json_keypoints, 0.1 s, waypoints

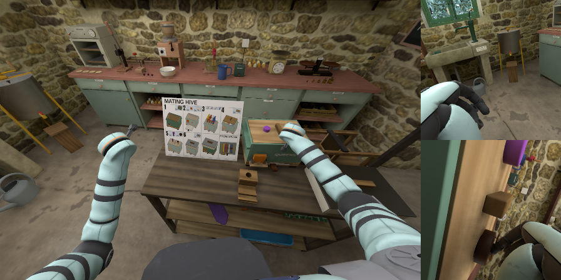R 563 -504 1085, 10 -84 -53, 99 10 3, 37, tips 13 6 105, 11 74 105, 5 36 62. L 496 301 1135, 57 -5 -82, -19 -98 -7, 23, tips 14 -14 91, 14 -64 91, 5 -36 62. Base. Head -6 45. Camera 74 -9 1566, 70 -8 -71, -11 -99 0
{"right": {"points": [550.6, -402.6, 1148.2, 534.3, -506.5, 1083.9, 590.7, -501.0, 1085.7], "thumb": [12.5, 5.9, 104.5], "index": [10.6, 74.1, 105.0], "middle": [5.4, 36.3, 61.6]}, "left": {"points": [428.0, 307.6, 1233.4, 492.3, 279.9, 1133.5, 500.4, 322.5, 1136.3], "thumb": [13.7, -14.4, 90.9], "index": [13.7, -64.5, 91.5], "middle": [5.2, -36.4, 62.3]}, "base": [0.0, 0.0, 0.000], "head": [-0.110, 0.780]}

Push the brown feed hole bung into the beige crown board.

{"right": {"points": [551.9, -403.1, 1141.7, 535.4, -506.9, 1077.3, 591.7, -501.4, 1078.8], "thumb": [11.8, 5.6, 104.6], "index": [12.5, 72.6, 105.3], "middle": [5.4, 36.5, 62.2]}, "left": {"points": [428.1, 307.3, 1232.7, 492.8, 279.0, 1133.2, 501.1, 322.7, 1136.1], "thumb": [13.7, -14.3, 90.9], "index": [12.9, -65.4, 92.1], "middle": [5.2, -36.4, 62.4]}, "base": [0.3, 0.6, -0.001], "head": [-0.110, 0.772]}
